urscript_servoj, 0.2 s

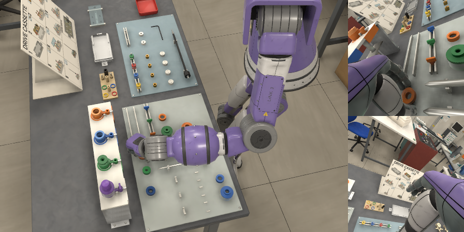R joints 119 24 -78 123 -100 102 -84, 355 3 480, 0 0 -100, 100 0 0, 96, tips 15 -12 123, 21 106 124, 4 106 125, -13 107 122. L joints 4 32 7 86 63 -62 -57, 366 338 15, 0 0 -100, -77 64 0, 39, tips 15 -19 124, 24 -73 125, 7 -74 126, -10 -40 66. Torso joints 533. Base. Camera 191 944 1141, 6 -57 -82, -99 -11 0
servoj([2.0845, 0.4268, -1.3612, 2.1482, -1.7452, 1.7850, -1.4676]) # right
rq_move(0) # right
set_thumb([0.015, -0.012, 0.123]) # right
set_index([0.021, 0.106, 0.124]) # right
set_middle([0.004, 0.106, 0.125]) # right
set_ring([-0.013, 0.107, 0.122]) # right
servoj([0.0633, 0.5573, 0.1258, 1.5079, 1.0961, -1.0839, -0.9923]) # left
rq_move(151) # left
set_thumb([0.015, -0.019, 0.124]) # left
set_index([0.024, -0.073, 0.125]) # left
set_middle([0.007, -0.074, 0.126]) # left
set_ring([-0.010, -0.040, 0.066]) # left
set_torso([0.533])
set_base([0.000, 0.000, 0.0000])

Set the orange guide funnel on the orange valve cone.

servoj([0.0641, 0.5574, 0.1245, 1.5058, 1.0954, -1.0848, -0.9925]) # left
rq_move(174) # left
set_thumb([0.015, -0.023, 0.125]) # left
set_index([0.024, -0.069, 0.125]) # left
set_middle([0.007, -0.068, 0.126]) # left
set_ring([-0.010, -0.041, 0.066]) # left
set_base([0.000, 0.000, 0.0001])
